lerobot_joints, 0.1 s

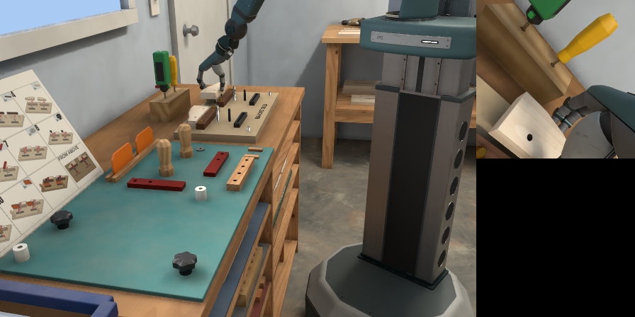R joints 78 63 82 -1 -17, 196 -641 872, -17 -3 -98, 42 -90 -5, 47, tips 15 15 124, 24 77 125, 6 75 125. Torso joints 756. Base. Camera 1287 572 1284, -65 -65 -39, -70 71 -3
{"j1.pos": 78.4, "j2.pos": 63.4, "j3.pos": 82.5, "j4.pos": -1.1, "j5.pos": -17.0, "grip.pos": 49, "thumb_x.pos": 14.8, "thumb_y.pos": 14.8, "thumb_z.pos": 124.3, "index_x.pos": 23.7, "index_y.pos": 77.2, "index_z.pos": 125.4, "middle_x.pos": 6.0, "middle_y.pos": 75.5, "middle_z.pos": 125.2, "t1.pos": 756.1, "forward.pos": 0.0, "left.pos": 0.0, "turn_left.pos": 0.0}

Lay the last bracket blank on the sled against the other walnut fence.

{"j1.pos": 78.3, "j2.pos": 63.4, "j3.pos": 82.7, "j4.pos": -1.4, "j5.pos": -17.6, "grip.pos": 33, "thumb_x.pos": 17.7, "thumb_y.pos": 41.8, "thumb_z.pos": 118.3, "index_x.pos": 22.8, "index_y.pos": 62.7, "index_z.pos": 122.4, "middle_x.pos": 5.1, "middle_y.pos": 60.5, "middle_z.pos": 120.2, "t1.pos": 756.2, "forward.pos": 0.0, "left.pos": 0.0, "turn_left.pos": 0.0}
